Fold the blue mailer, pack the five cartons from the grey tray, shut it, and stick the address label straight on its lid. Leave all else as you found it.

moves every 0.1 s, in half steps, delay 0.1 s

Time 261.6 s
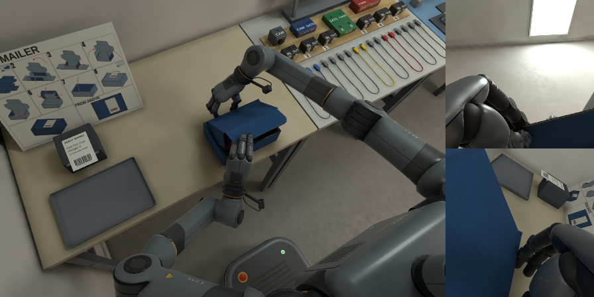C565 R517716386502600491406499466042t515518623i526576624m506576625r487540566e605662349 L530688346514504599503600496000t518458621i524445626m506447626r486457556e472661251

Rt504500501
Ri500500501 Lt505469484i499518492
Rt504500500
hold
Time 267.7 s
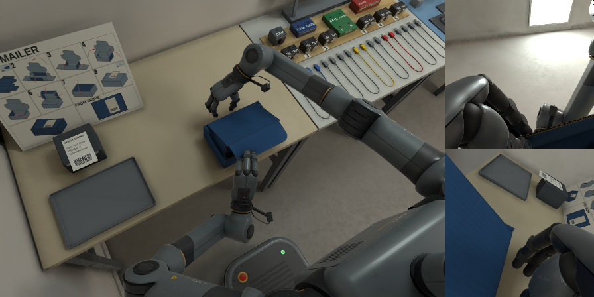C565 R516715387502600491406498466042t517517624i526576625m506576625r487540566e603661349 L534700339507509599506599490000t514464623i524451624m506448625r486457556e475669249

R504500491500498500500 L499500502502506501500t503476490i499513494m500510495
R506502484500496500500 L497502503505512503500t505467484i499517491m500515492
R508504485 L496498507505510503500t505466483i499518490
R506500490 L495494512505504503500
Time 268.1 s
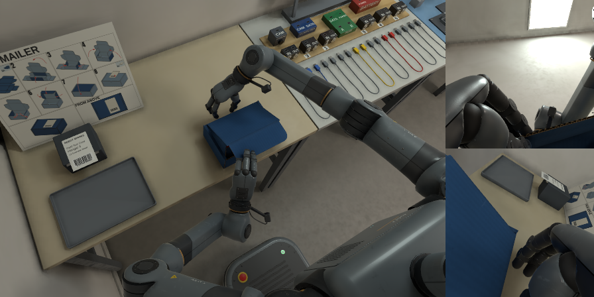C565 R516716386502600491406498465042t517517624i526576625m506576625r487540566e605663349 L534700339511507599505600492000t514464623i524451624m506448625r486457556e474668249

R503500495 L492492515t506466483i498518491
R501500496 L490492517502500501500m500515492
L489492520
Ri500500499 L489494522
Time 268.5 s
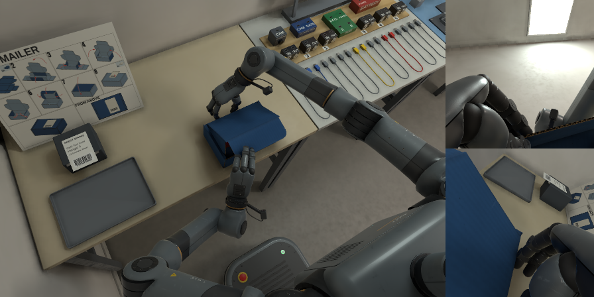C565 R517716385502600491406498465042t516518624i526576625m506576625r487540566e607664349 L533698341513504599503600495000t513464623i524452624m506448625r486457556e474667250

Rt502500499 L489498522
L489500522
Rt503500500 L489502522
Rt503499500 L491506519
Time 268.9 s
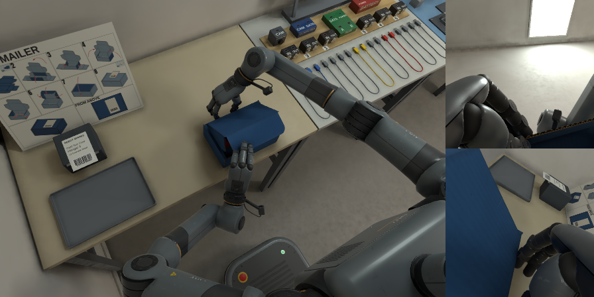C565 R517716385502600491406498465041t515518623i526576624m506576625r487540566e607664349 L531696344513503599503600497000t513464623i524452624m506446626r486457556e474666251

Rt504499500 L492508515m500518490
Ri500499500
Rt504499501
hold
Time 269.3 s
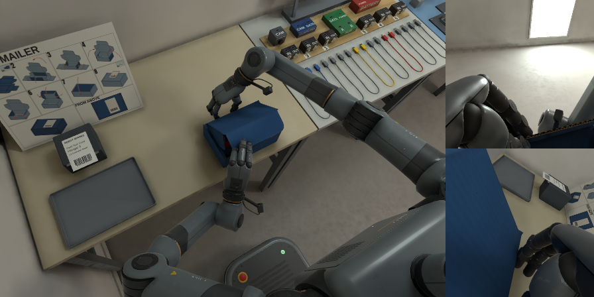C565 R517716385502600491406498465041t515518623i526576624m506576625r487540566e607664349 L531695345513502599502600498000t513464623i524452624m506445626r486457556e474666252

Rt505499501 Lt508486495i500501500m500501500
Lt511523502i500501500
Rt505499500 Lt509535502i500501499
Lt510540499
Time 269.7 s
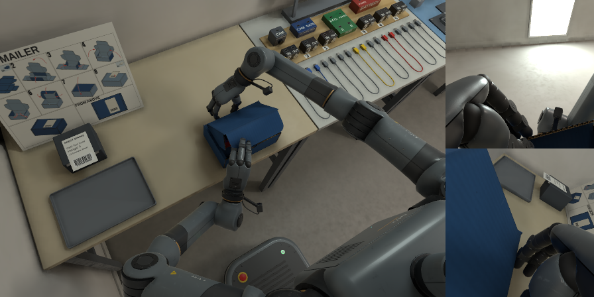C565 R517716385502600491406498465042t517517624i526576624m506576625r487540566e607664349 L530696345513503599502600497010t520474625i524452624m506443627r486457556e474666252

Ri500499501 Lt513532496m500502499
Lt515520495
Lt516509496
Lt516502496
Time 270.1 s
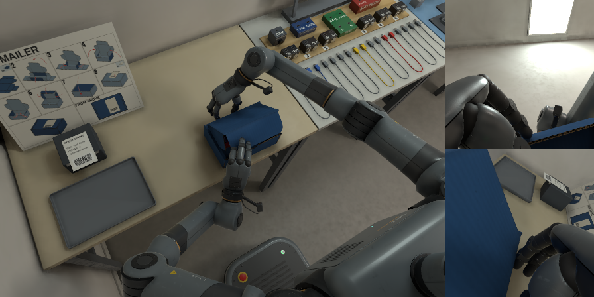C565 R517716385502600491406498465042t518517624i526575625m506576625r487540566e607664349 L530696346513504599503600496049t536513621i524452623m506444626r486457556e474666252

Lt516500496
Rt502501500i500501499 Lt516499496
Lt516498496
Lt516498494
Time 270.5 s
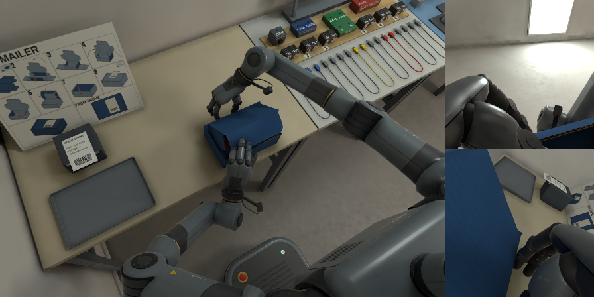C565 R517716385502600491407498465042t518517624i526575625m506576625r487540566e607664349 L530696346513504599503600496050t557514616i524452623m506443626r486457556e474666252

Lt515498493
Rt502501500 Lt515498492
Rt501502500 L499506502498502501500t514497492
L497510505498504501500t514496492
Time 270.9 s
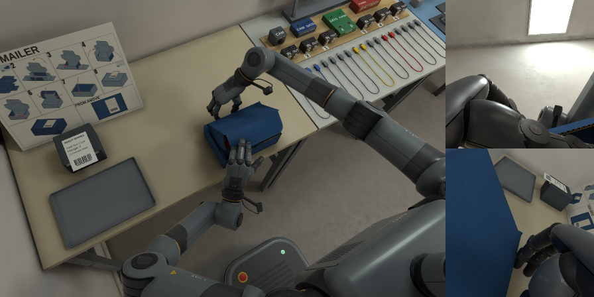C565 R517716385502600491407498465042t518517624i526575624m506576625r487540566e607664349 L530696346513504599503600496047t577511607i524452623m506443626r486457556e474666252

R499500498 L498514507498504499500t513496491
Ri500501501 L496516509495502497500t513496490
L496516509490498494500t512496489
L496516509486496493500t511496488
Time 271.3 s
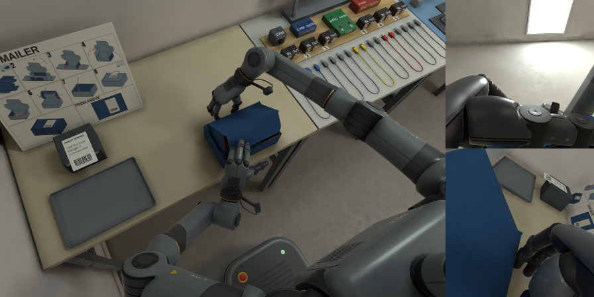C565 R517716385502600491406498465042t517517624i526576625m506576625r487540566e607664349 L530699346516506599503600494042t595506595i524452623m506442626r486457556e474666252

Ri500501500 L500518506481496491500t511496488
L501518504476496488500t510494488
L501520502472496487500t509493488
L500518500472496487500t508494487
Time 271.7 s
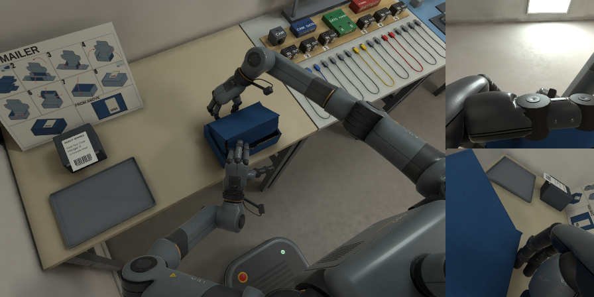C565 R517716385502600491406498465042t517517624i526576625m506576625r487540566e607664349 L530703347514519597511597479035t609500579i524452623m506444626r486457556e474666250

L500512500481496493500t508494486
Lt507493487
Lt506491487
L499502502499500498500t505492486
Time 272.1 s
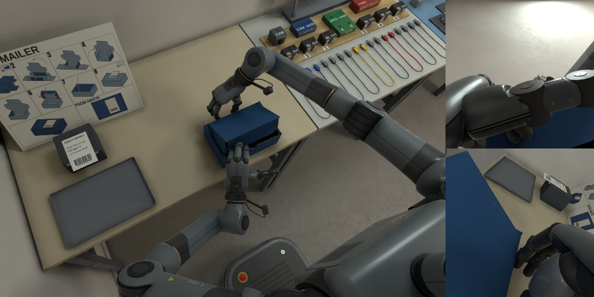C565 R518716385502600491406498465042t517518624i526576625m506576625r487540566e607664349 L530705346513529595516594470025t619490562i524452623m506446625r486457556e473666248

Lt505493486
Lt504494486
Rt501502501i500500499 Lt502497491
L499504504498500499500t501499495
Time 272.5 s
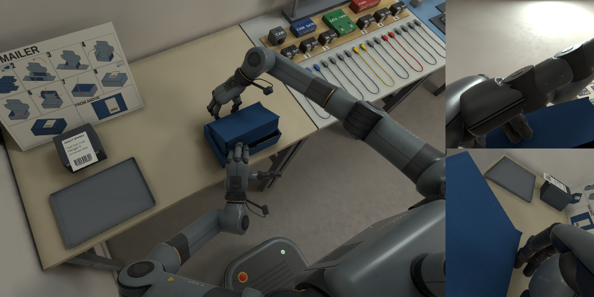C565 R518716385502600491406498465042t517518624i526576625m506576625r487540566e607664349 L530705346513529595517594469016t625481544i524452623m506446625r486457556e473666248

L500506506496498499500e500496508
Rt501501500 L502510506488498495500
L502512501481498493500
Rt501501499 L502514499481496491500
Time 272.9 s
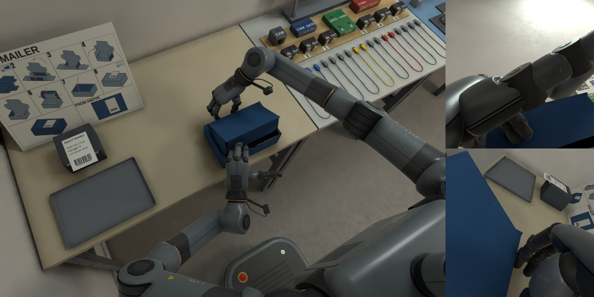C565 R517716385502600491406499465041t517518624i526576624m506576625r487540566e607664349 L530707347513534593519591464016t625481541i524452623m506447625r486457556e473665249

Ri500501501 L501514498483496492500
L501516498484498494500
L503516497486498495500
Rt501500500 L503514495491498496500
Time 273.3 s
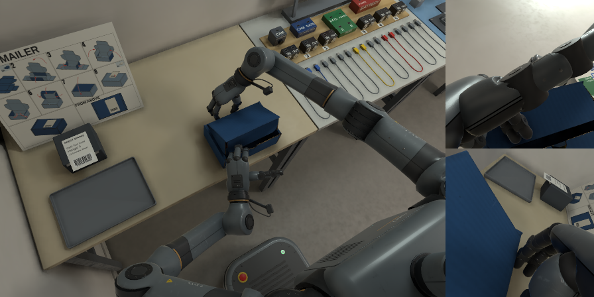C565 R517716385502600491406498465041t517518624i526576625m506576625r487540566e607664349 L531710346513545588525585453016t625481541i524452623m506447625r486457556e472665247

L501512498493500498500
L499506498498500499500
L500502500
hold
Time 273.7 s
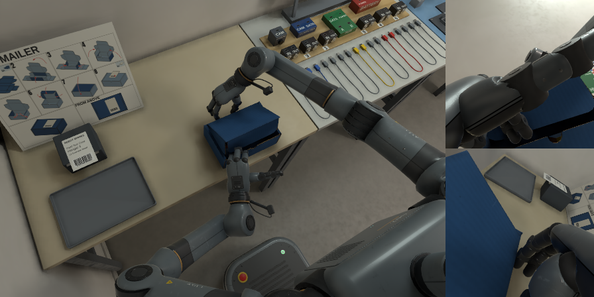C565 R517716384502600491406498465041t517518624i526576625m506576625r487540566e607664349 L531712345513548587527583451016t625481541i524452623m506447625r486457556e472665246

Rt501499500
L501500502
L496496507504502501500
R499498498 L493492512509502504500
R501490498499504498500 L495492512
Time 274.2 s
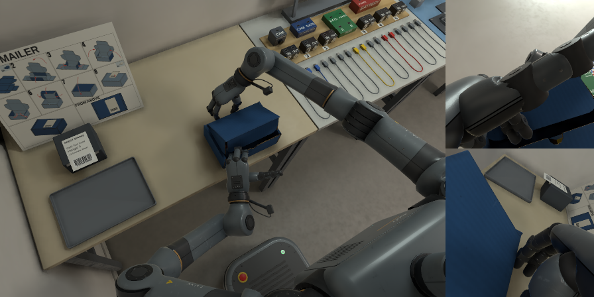C565 R517716384502600491406498465042t517518624i526576625m506576625r487540566e607664349 L531712346514546588526584452015t625481541i524452623m506447625r486457556e472665246

R503480495499506498500
R505474488500504500500
R509474479t501500500i500500499
R515470463501500502500
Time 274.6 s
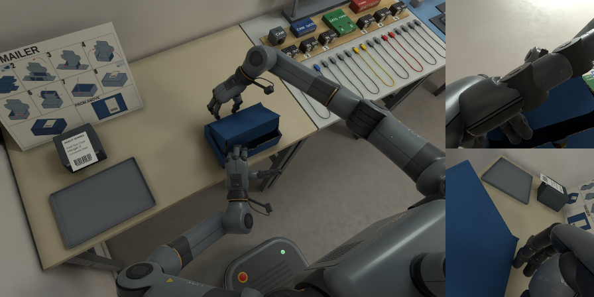C565 R518712383502600491405499467042t517517623i526576625m506576625r487540566e610664350 L530711347513544589525585454015t625481541i524452623m506448625r486457556e472665247

R518464450502500501500
R522462442502500501500e554520502
R522460436502500501500i500500501
R521464439502500501500
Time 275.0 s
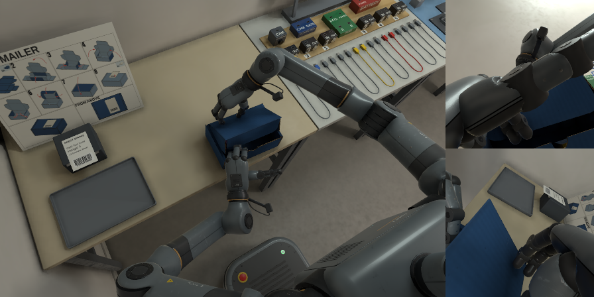C565 R522703372500600493405498468042t516518623i526576624m506576625r487540566e621667352 L530711347513544589525585454015t625481541i524452623m506448625r486457556e472665247

R519472445
R514490461500500500500
R508506477
R507518486t502500500 L500500500
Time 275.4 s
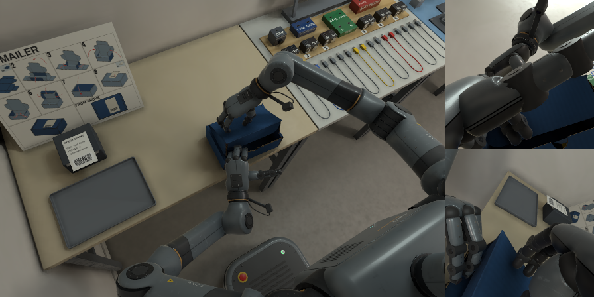C565 R525698363499600496405498468042t516517623i526576625m506576625r487540566e629669352 L530711347513544589525585454014t625481541i524452623m506449624r486457556e472665247

R505522488 L501500498498500499500
R506524490 L503498495496500499500
R506522490 L502496493496500499500
R504516493t503501501 L501498496
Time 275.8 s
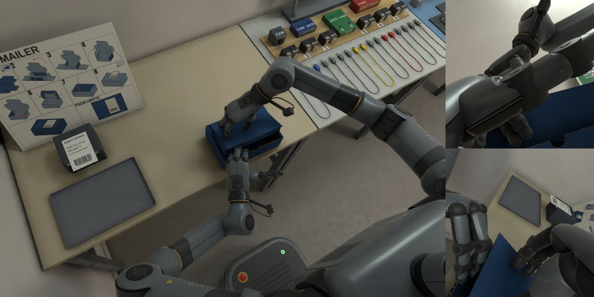C565 R526702361499600495405498468042t516518623i526576625m506576625r487540566e630670351 L531711346514546588525584452014t625481541i524452623m506451623r486457556e472665246

hold
Rt504500501
hold
Rt505500500 L501496502t496507515i501489502m500481502r500503510
R501510498498504501500 L504494493t480519544i502476502m500477502
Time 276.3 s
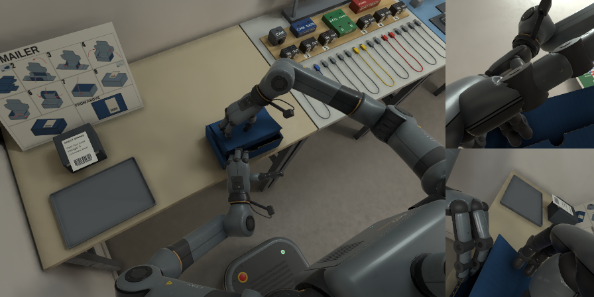C565 R526702360500600495405498467042t515518624i526576625m506576625r487540566e631671351 L531712345514547587526583451013t625481541i524452623m506452623r486457556e472665246

R505510495500508500500 L509492481t455523562i502479501m500479502r500501508
R506518492500508500500t504500500 L511490472t428516560e495494491
R504522493 L510488466t412501538
R505524495 L505486464t437494516
